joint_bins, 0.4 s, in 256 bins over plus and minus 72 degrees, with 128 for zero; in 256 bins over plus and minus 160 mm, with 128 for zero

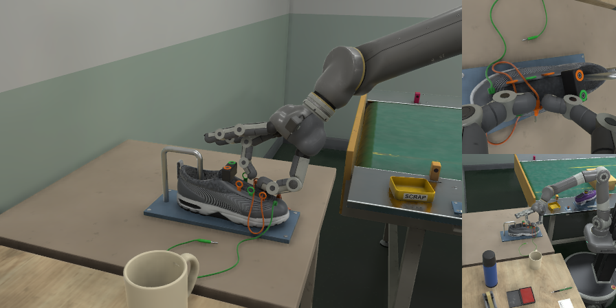R joints 58 12 60 110 17 43 -35, 641 92 90, 47 44 -77, 87 -5 50, 6, tips 0 -16 158, 30 120 161, 0 13 160, -30 120 161. Torso joints 539. Camera 279 761 452, 49 -79 -37, -85 -53 1

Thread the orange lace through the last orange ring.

129 127 128 128 128 129 127 13 128 128 128 128 128 128 128 126 128 128 128 128 128
